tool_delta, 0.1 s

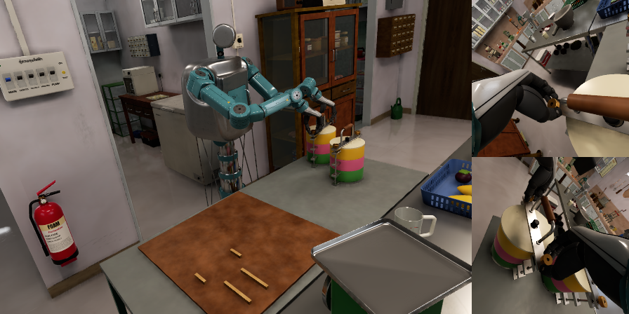R 332 513 1471, -1 100 0, 99 1 16, 20, tips 15 29 124, 23 65 125, 7 63 126. L 449 513 1634, 0 100 0, -99 0 -16, 20, tips 15 -28 125, 24 -61 126, 6 -66 126. Base. Camera 714, -4 38 92, 99 11 0

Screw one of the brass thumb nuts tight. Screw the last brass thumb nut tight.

R500501500500499555483t502513497i499493498m499493497 L499500500500500555482t501485496i499504498m500508497 B500500500
